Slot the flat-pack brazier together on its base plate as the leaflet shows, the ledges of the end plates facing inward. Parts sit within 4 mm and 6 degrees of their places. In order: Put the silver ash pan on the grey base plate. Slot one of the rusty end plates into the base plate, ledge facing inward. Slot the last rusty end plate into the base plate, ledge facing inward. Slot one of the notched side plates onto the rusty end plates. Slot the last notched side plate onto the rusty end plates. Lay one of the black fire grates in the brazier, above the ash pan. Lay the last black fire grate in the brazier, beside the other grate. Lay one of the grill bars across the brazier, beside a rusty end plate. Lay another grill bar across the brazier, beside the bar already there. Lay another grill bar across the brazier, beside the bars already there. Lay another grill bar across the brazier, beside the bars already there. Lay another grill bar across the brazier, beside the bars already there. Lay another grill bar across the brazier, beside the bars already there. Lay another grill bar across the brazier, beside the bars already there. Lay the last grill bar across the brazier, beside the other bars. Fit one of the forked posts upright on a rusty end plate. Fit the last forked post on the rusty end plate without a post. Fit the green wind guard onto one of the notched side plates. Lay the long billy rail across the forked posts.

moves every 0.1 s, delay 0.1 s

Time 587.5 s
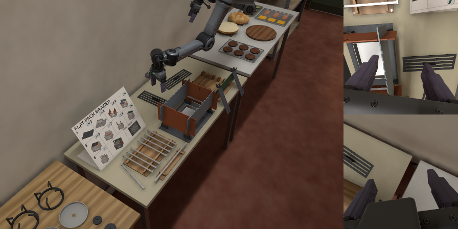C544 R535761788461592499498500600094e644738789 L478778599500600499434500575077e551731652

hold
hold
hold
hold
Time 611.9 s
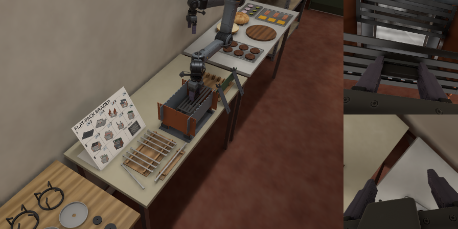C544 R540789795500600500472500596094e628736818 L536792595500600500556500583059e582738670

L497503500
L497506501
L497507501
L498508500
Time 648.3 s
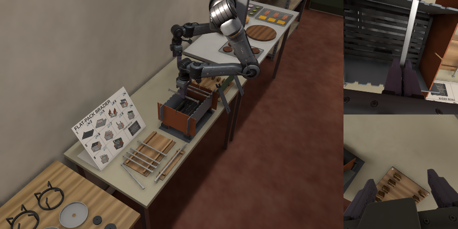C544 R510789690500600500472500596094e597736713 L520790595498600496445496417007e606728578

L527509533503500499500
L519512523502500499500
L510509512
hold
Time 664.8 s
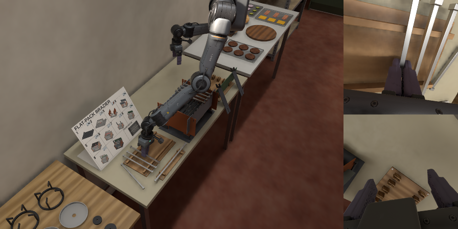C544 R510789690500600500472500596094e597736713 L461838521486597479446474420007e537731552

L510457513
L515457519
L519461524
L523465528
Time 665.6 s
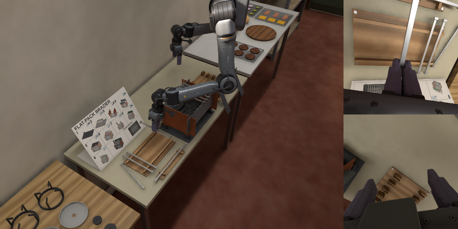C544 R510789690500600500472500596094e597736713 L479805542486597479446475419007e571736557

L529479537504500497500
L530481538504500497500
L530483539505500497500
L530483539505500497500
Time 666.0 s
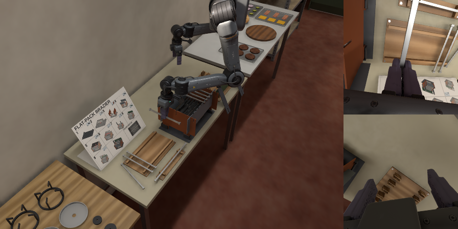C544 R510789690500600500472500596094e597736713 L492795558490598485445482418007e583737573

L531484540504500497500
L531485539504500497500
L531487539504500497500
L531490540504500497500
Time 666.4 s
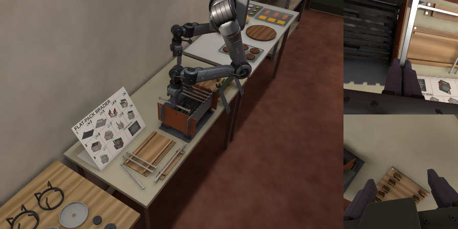C544 R510789690500600500472500596094e597736713 L506788575494599491445490417007e595734587

L532493540505500497500
L532501539505500497500
L529510537504500497500
L519518524503500498500
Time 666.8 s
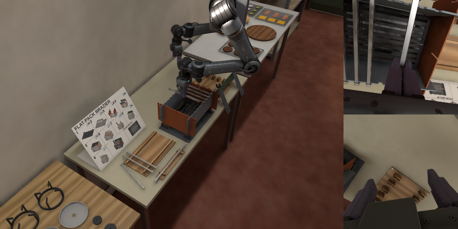C544 R510789690500600500472500596094e597736713 L520787593499600498445497417007e607728588

L510522513
L504515506
L501505501
hold
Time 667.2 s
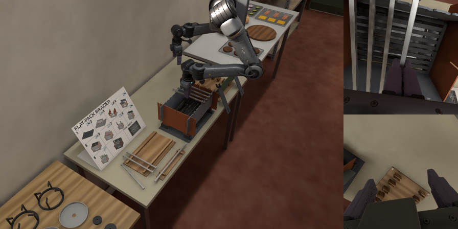C544 R510789690500600500472500596094e597736713 L525794598500600500445500417007e608727575

hold
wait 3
L500500499
hold
hold
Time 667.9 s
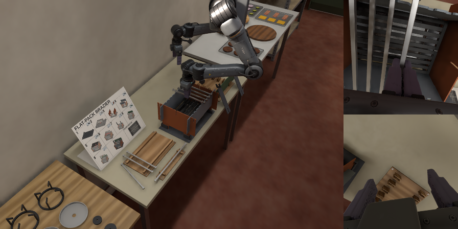C544 R510789690500600500472500596094e597736713 L524794598500600500445500417007e608727576

hold
L500503500
L500507500
L500510500
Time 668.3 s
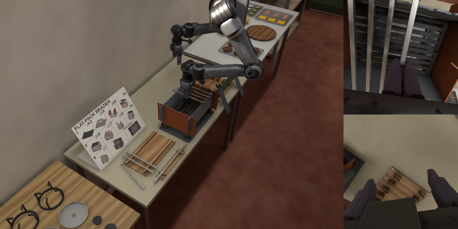C544 R510789690500600500472500596094e597736713 L525795598500600500445500417007e608727575

L500510500
L500511500
L500511500
L500506499
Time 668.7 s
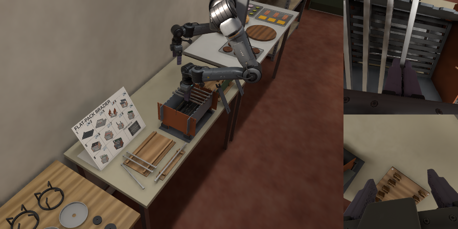C544 R510789690500600500472500596094e597736713 L525800598500600500445500417007e605727569

hold
hold
L500500500
L500500500500500500515
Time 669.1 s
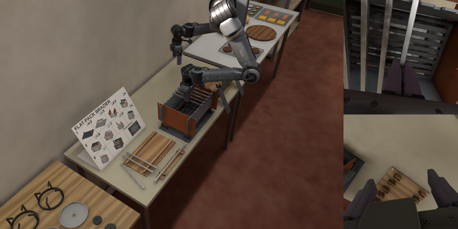C544 R510789690500600500472500596094e597736713 L525801598500600500445500417007e605727567

hold
hold
hold
hold
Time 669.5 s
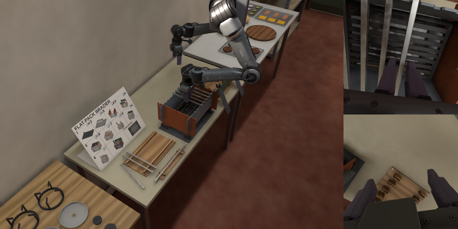C544 R510789690500600500472500596094e597736713 L525801598500600500445500417022e605727567

hold
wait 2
L498488499500499500500
L495477495500495500500
L487478484499484501500
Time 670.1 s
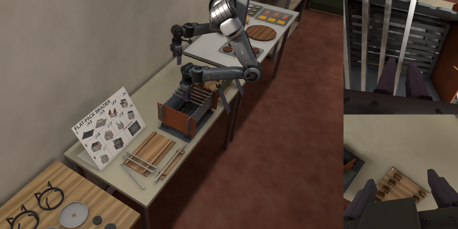C544 R510789690500600500472500596094e597736713 L524797597500600500446500416022e606727570

L477483471498472501500
L471490464498465502500
L471497465498462503500
L472501463497461503500
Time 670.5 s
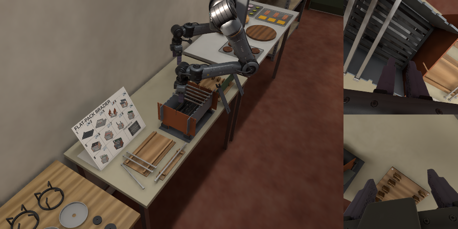C544 R510789690500600500472500596094e597736713 L514791585498600498488497401022e604729588

L471502464497461504500
L471503465498462505500
L471504464499462505500
L471505464499462505500
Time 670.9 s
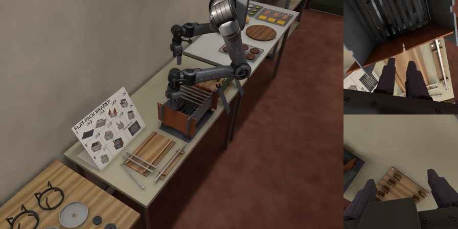C544 R510789690500600500472500596094e597736713 L501793569495600493547496412022e594734586

L472506465499462505500
L472506465499462506500
L472506465499462506500
L472507465500462507500
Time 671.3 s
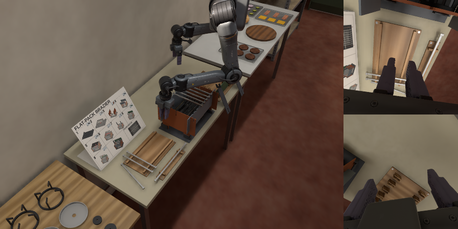C544 R510789690500600500472500596094e597736713 L488795553493599489588501453022e582738582

L472508465500462507500
L473509466500463507500
L472509466501463508500
L473511466501463509500
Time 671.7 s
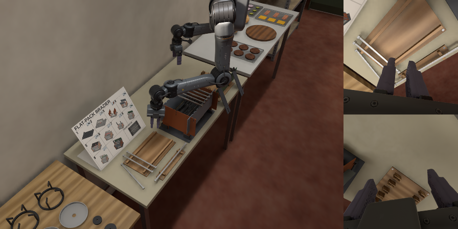C544 R510789690500600500472500596094e597736713 L476799537490598484599512511022e567740578

L473512466501463509500
L473514467501463509500e461496497
L474517469502464509500e460493498
L479523473501471508500
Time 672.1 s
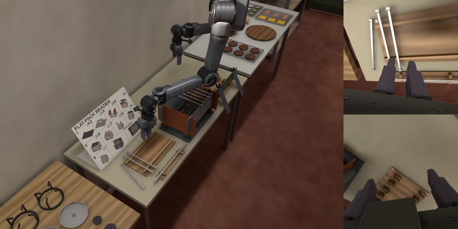C544 R510789690500600500472500596094e597736713 L463805522487597480574523563022e550740577

L484526481501480506500
L492518491500490503500
L497506498
L500501501500500500500
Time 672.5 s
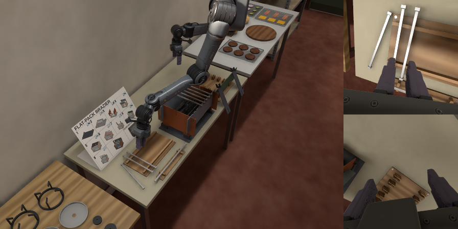C544 R510789690500600500472500596094e597736713 L458814515486596478553526581022e536736576

hold
L500501500
R500505500e500505500 L500506500e501506500
R500513500e500514500 L500513500e501514500
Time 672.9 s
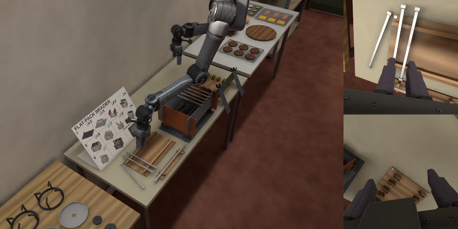C544 R510790690500600500472500596094e597736713 L458814515486597478553526581022e536736576

R500520500e500520500 L501520500e500520501
R500523500e500521500 L500523500e499521501
R500523500e500521500 L500523501e499520500
R500519500e500520500 L500519500e501520500
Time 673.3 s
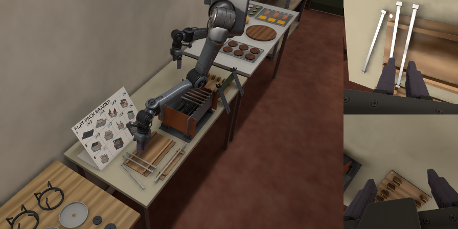C544 R510799690500600500472500596094e597744713 L458823515486597478553526581022e535744577

R500512500e500517500 L500512500e502517500
hold
hold
hold
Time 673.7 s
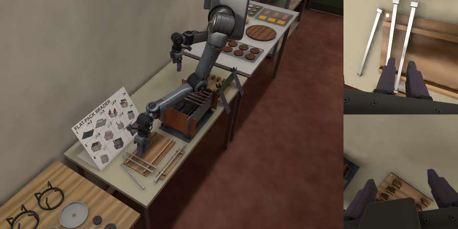C544 R510803690500600500472500596094e597750713 L458827515485597478553526581022e536751577

hold
hold
L500514499
L499528497
L498531496
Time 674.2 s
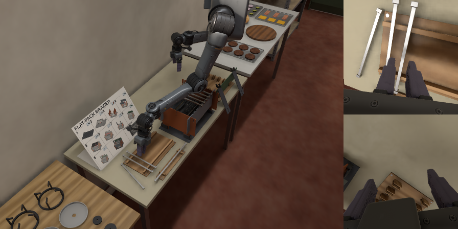C544 R510803690500600500472500596094e597750713 L458830515486597478553526581022e535750576

L497526495
L498515497
hold
hold
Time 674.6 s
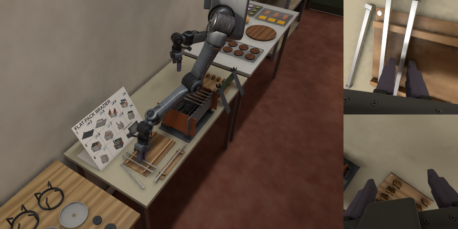C544 R510803690500600500472500596094e597750713 L457841513486597478553526581022e529747573

hold
L501500500500500500478
hold
L500501500
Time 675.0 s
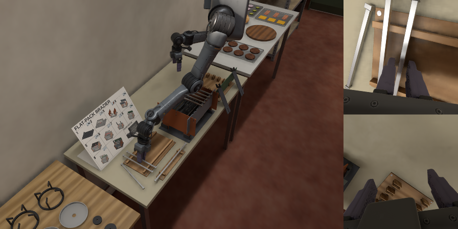C544 R510803690500600500472500596094e597750713 L457841513486597478553526581022e529747573

hold
hold
hold
hold
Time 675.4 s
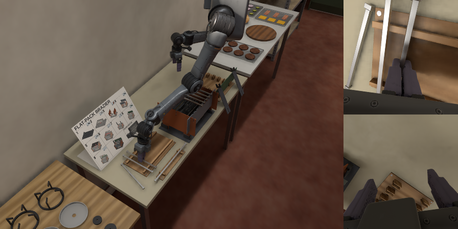C544 R510803690500600500472500596094e597750713 L457841513485597478553526581007e529747573

hold
L500487500
L501473501
L504462504501500499500
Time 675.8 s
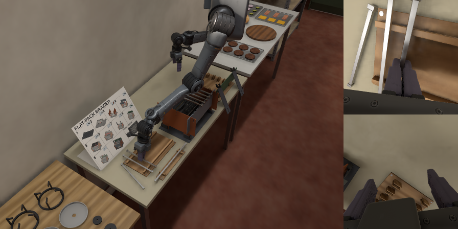C544 R510803690500600500472500596094e597750713 L457837513485597478553526581007e530748574

L508455509502500498500
L512454515503500498500e527509503
L516458521503500498500
L522462526503500498500
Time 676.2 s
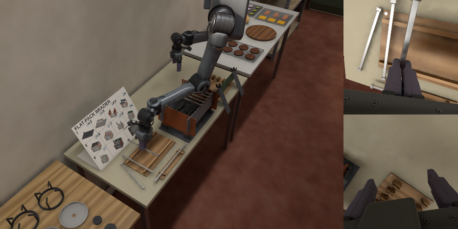C544 R510803690500600500472500596094e597750713 L461818519487597481554523581007e540752577

L524466531503500498500
L526472533503500497500
L528476535503500497500
L530479536503500498500
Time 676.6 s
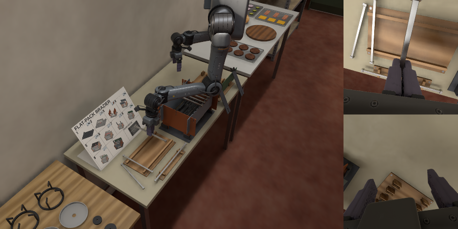C544 R510803690500600500472500596094e597750713 L472804533490598485554518582007e556754574

L531482538504500498500
L531484538504500497500
L531486538503500497500
L532488539503500498500e533491487
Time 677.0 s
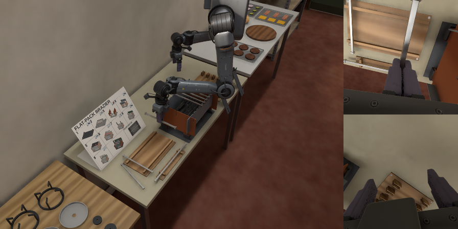C544 R510803690500600500472500596094e597750713 L486795550493599490555512583007e572752567

L533490540503500498500e531490488
L532491540503500498500e527488485
L532491539503500498500e523487484
L532492539503500498500
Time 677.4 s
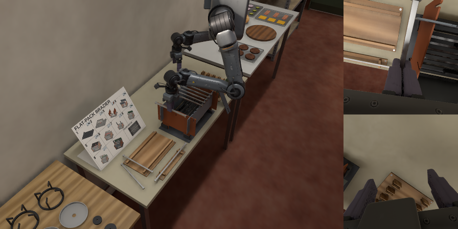C544 R510803690500600500472500596094e597750713 L500791567496600494555507583007e586747560

L533495539503500497500
L532499539503500497500
L531503538503500498500
L524511529
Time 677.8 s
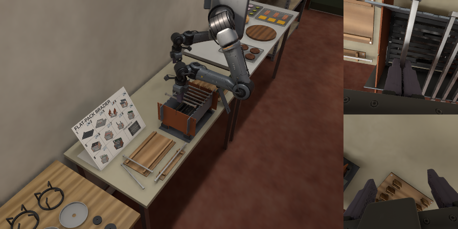C544 R510803690500600500472500596094e597750713 L515789585499600498555502583007e594742552

L514516518
L506512509
hold
hold
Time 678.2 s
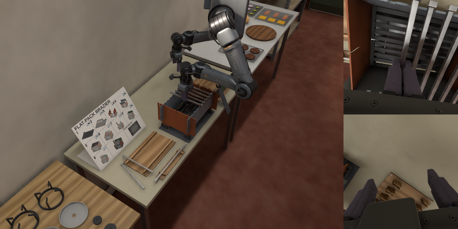C544 R510803690500600500472500596094e597750713 L521794592500600500555500583007e597740551

hold
L500504499
L499508499
L499509500
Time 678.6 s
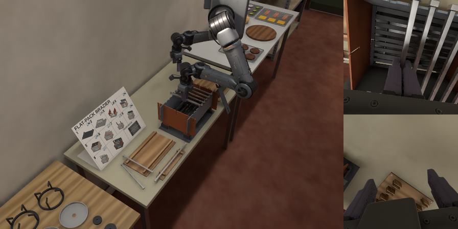C544 R510803690500600500472500596094e597750713 L521795592500600500555500583007e597740552

L499510500
L500511500
L501510500
L501506500
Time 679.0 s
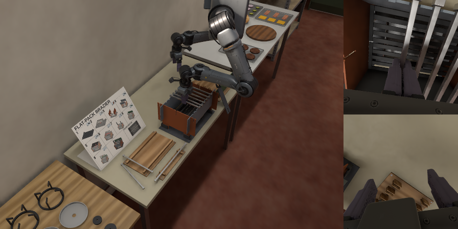C544 R510803690500600500472500596094e597750713 L520800592500600500555500583007e599741557

L500502500
hold
hold
L500501500500500499515
hold
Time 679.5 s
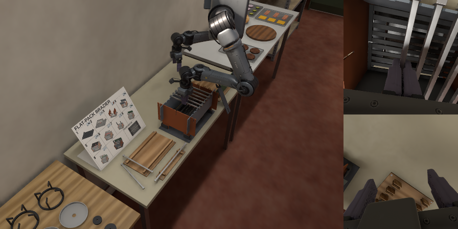C544 R510803690500600500472500596094e597750713 L520801592500600500555500583007e600741559

hold
L500501499500500500500
hold
hold
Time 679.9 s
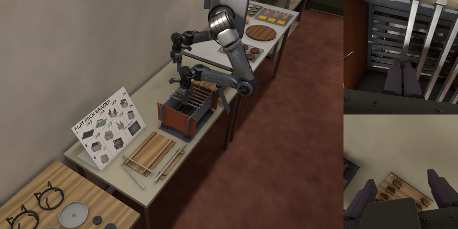C544 R510803690500600500472500596094e597750713 L520801592500600500555500583007e601741560

hold
hold
hold
hold
L499486499500501500500
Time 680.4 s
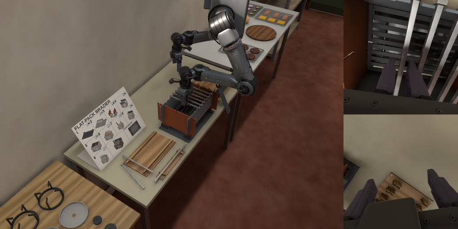C544 R510803690500600500472500596094e597750713 L520801592500600500555500583022e601741560

L496474496500505500500
L487473483499516501500
L477478472498528501500
L471488465497535501500
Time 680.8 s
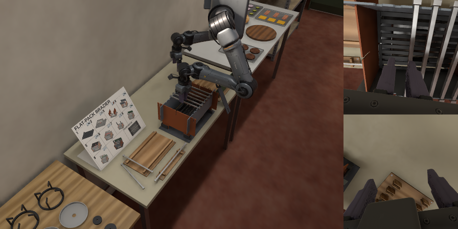C544 R510803690500600500472500596094e597750713 L516791586499600499569502572022e598740554

L468499461496539501500
L469506461496540500500
L469510461496540499500
L469513461495540499500
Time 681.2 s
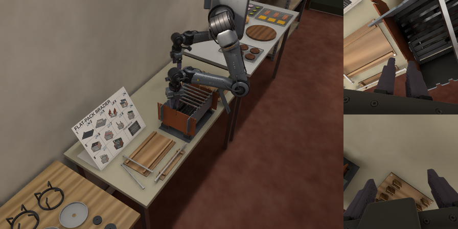C544 R510803690500600500472500596094e597750713 L502791569497600495598504521022e592746564

L469514461495540500500
L469515462494540499500
L469516462494541498500
L469517461494540498500
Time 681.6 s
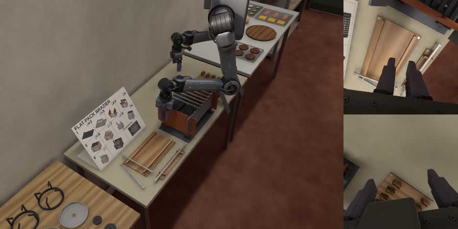C544 R510803690500600500472500596094e597750713 L489798552494599491592502460022e581752574

L469518463494540498500
L470519463493540498500
L470519463493540497500
L470521463493540496500
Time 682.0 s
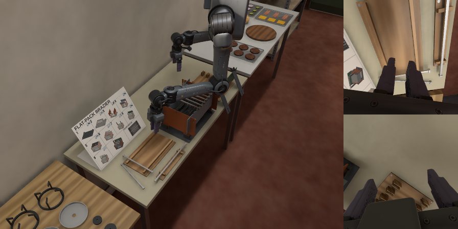C544 R510803690500600500472500596094e597750713 L475806536491599486552493415022e566754577

L470522463493539496500
L472524464492539496500
L473527465492539496500
L474531468492539495500
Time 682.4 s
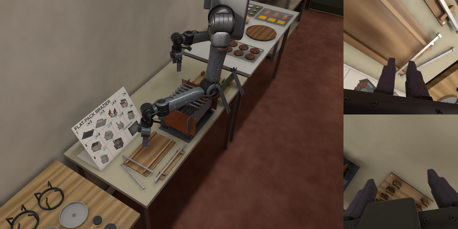C544 R510803690500600500472500596094e597750713 L462817520489598482493481402022e552752567

L477533472493536495500
L485532479495526496500
L492527487496514498500
L496516494498506500500
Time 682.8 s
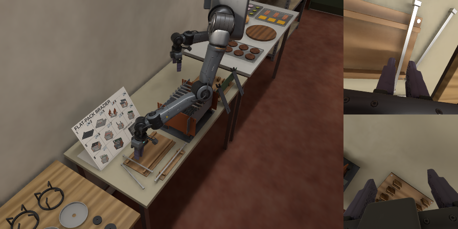C544 R510803690500600500472500596094e597750713 L454831509486597479449475418022e540745553

L499505498
hold
hold
hold
hold
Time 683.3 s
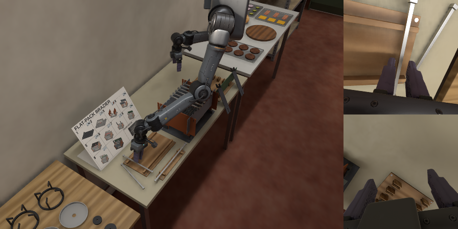C544 R510803690500600500472500596094e597750713 L453833508485597478447474419022e538744551

L499510498
L498519496
L497518495
L498515496
